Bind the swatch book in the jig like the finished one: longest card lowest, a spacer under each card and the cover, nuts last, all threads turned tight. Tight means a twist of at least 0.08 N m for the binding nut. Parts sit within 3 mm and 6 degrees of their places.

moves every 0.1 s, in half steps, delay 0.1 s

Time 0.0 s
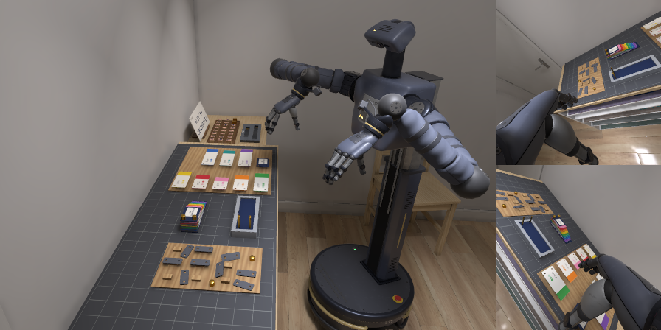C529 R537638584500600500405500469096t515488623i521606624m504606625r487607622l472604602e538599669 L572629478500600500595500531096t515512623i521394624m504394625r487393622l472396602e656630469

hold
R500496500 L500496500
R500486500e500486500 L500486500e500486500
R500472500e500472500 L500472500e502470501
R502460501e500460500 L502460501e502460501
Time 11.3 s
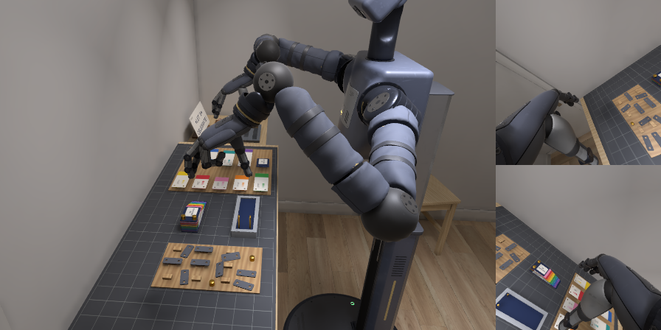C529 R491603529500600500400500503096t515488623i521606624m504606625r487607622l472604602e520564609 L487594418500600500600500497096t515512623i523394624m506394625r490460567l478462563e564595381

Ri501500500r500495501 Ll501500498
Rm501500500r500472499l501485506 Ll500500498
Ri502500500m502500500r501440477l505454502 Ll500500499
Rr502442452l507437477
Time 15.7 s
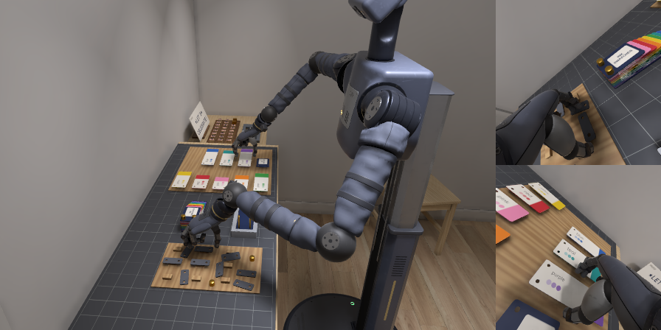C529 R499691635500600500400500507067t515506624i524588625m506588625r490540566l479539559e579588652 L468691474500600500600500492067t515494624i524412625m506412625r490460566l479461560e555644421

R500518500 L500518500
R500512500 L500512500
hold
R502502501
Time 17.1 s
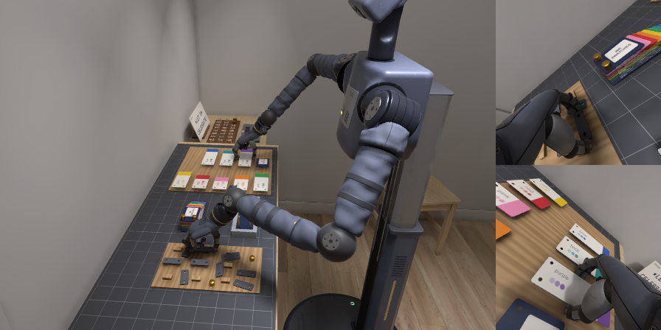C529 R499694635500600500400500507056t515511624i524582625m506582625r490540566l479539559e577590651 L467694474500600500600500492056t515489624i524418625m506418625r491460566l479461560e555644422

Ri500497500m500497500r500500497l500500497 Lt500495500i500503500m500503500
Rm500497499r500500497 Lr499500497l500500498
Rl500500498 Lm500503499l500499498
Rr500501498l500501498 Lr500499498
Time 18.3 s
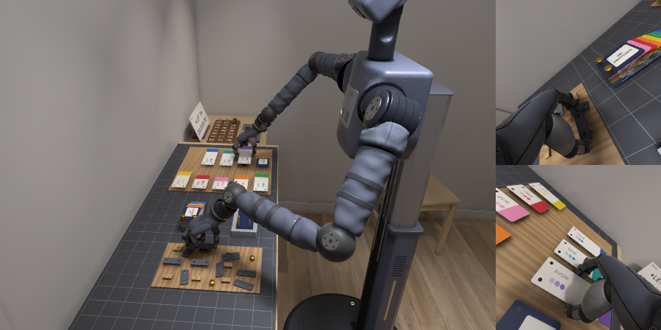C529 R499690634500600500400500507055t515512625i524582625m506582625r490541560l479541555e579588651 L467690474500600500600500492055t515488625i524418625m506418625r490459561l479460555e555644421

R500480500 L500482500e494492494
Le496494494
L500500500
hold
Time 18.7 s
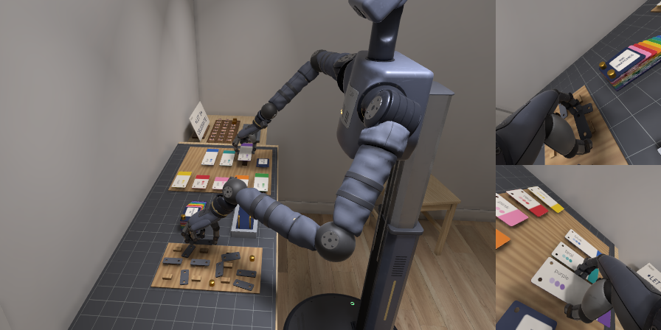C529 R499687635500600500400500507055t515512625i524582625m506582625r490541560l479541555e581586652 L467687474500600500600500492055t515488625i524418625m506418625r490459561l479460555e554642420

hold
hold
L510488508
L522476516
L535464522
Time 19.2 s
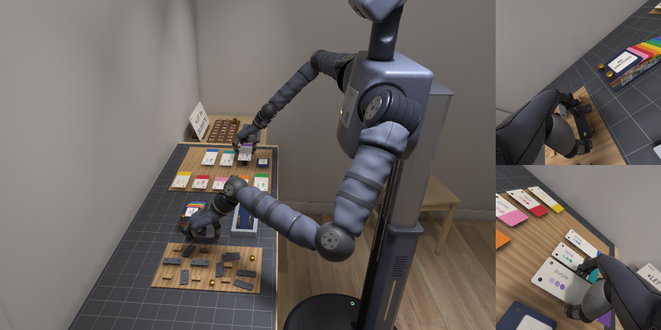C529 R499687635500600500400500507055t515512625i524582625m506582625r490541560l479541555e581586652 L469685475500600500600500492055t515488625i524418625m506418625r490459561l479460555e554643420

L547458530
L564460541
L576466551
L579482554
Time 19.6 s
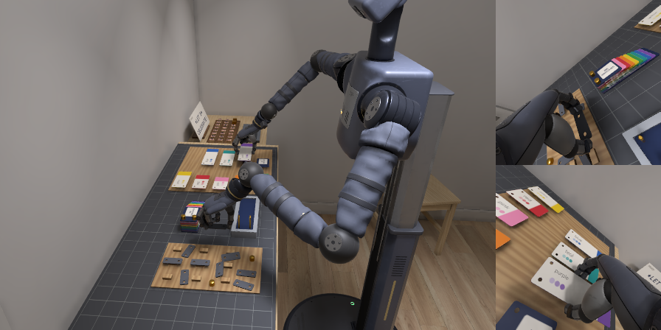C529 R499687635500600500400500507055t515512625i524582625m506582625r490541560l479541555e581586652 L481676483500600500600500492055t515488625i524418625m506418625r490459561l479460555e556644420

L576496551
L564506542
L547510530
L531510521e511506506
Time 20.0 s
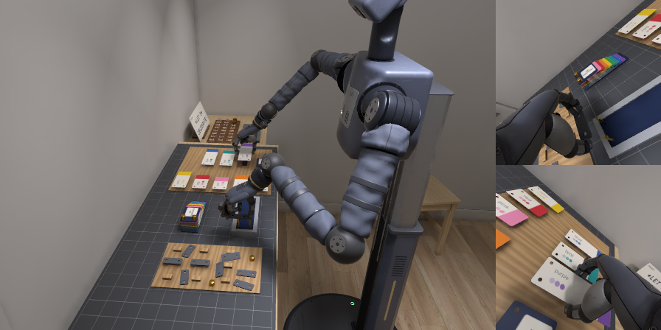C529 R499687635500600499400500507055t515512625i524582625m506582625r490541560l479541555e581586652 L496675493500600500600500492055t515488625i524418625m506418625r490459561l479460555e562649425

L517508512
L505504504
Rt501505500i499497500m500498500r499501499 L502502501
Lt501495500i499503500m500502500r499499499l500500499
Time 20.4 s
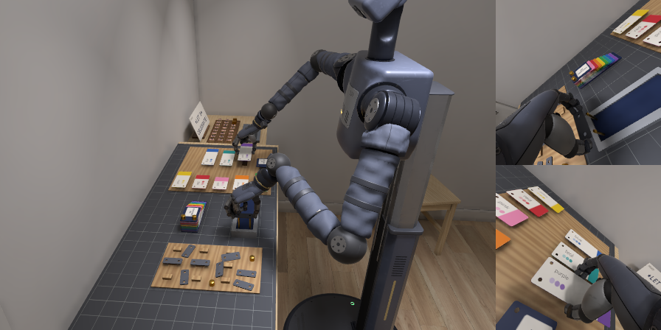C529 R499687635500600499400500507055t515512625i524582625m506582625r490541560l479541555e581586652 L499677496500600500600500492055t515488625i524418625m506418625r490459561l479460555e563650426

hold
L501500503
L502502513
L502504524502500501500
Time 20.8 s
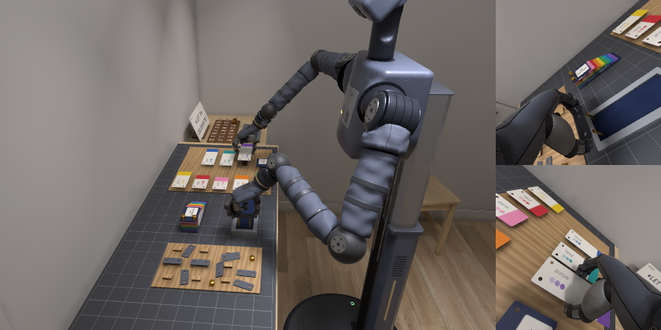C529 R499687634500600500400500507055t516512625i523582626m506582625r490541560l478541555e581586652 L499677496500600500600500492055t516488625i523418625m506418625r490458560l478460554e563650426

L500504519
R500500500 L500504506
L500504500
hold
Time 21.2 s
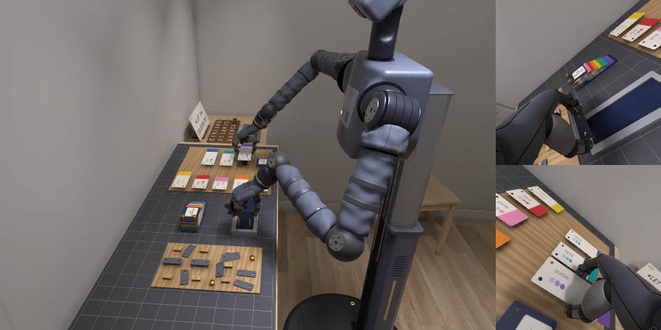C529 R499687635500600499400500507055t516512625i523582626m506582625r490541560l478541555e581586652 L499678499500600501600500492055t516488625i523418625m506418625r490458560l478460554e563651429

L500504500
L500506500
L502506501
L500506500
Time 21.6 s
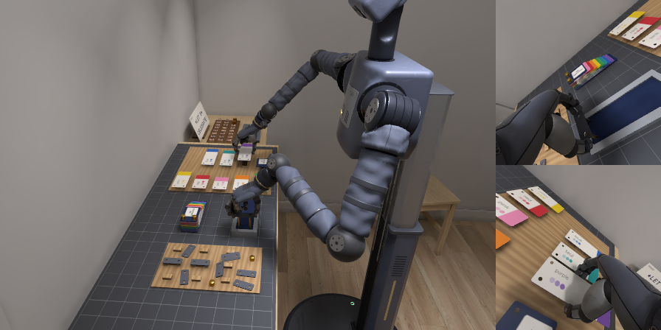C529 R499687634500600500400500507055t516512625i523582626m506582625r490541560l478541555e581586652 L499679499500600501600500492055t516488625i523418625m506418625r490458560l478460554e564651429

hold
hold
hold
L500502500498502499500
L500504500t499495499i500503500
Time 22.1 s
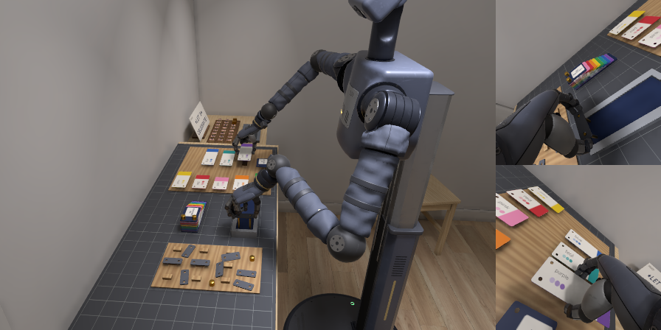C529 R499687634500600500400500507055t516512625i523582626m506582625r490541560l478541555e581586652 L499680499500600501600500492055t516488625i523418625m506418625r490458560l478460554e564651429

L500508500500502500500
L501508498
L501506498
Rt499505499i500497500
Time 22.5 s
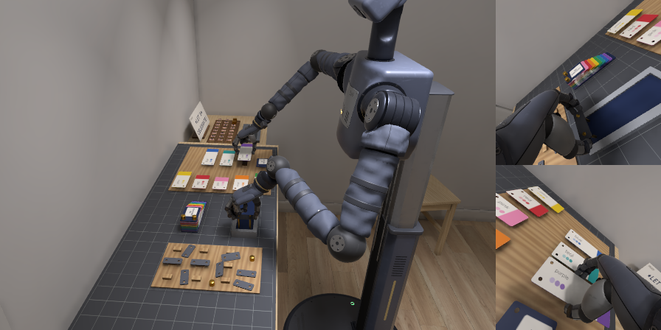C529 R499687635500600499400500507055t516512625i523582626m506582625r490541560l478541555e581586652 L499681499500600500600500491055t515488624i523419626m506418625r490458560l478460554e564651429

hold
hold
L500504500500498500500
L500512500
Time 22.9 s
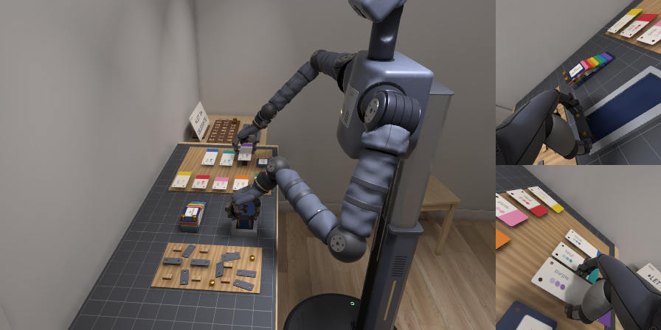C529 R499687635500600499400500507055t515512624i524582626m506582625r490541560l478541555e581586652 L499681499500600500600500491055t515488624i523419626m506418625r490458560l478460554e564651429

L502518501
L503522499
L501524498
L500522500
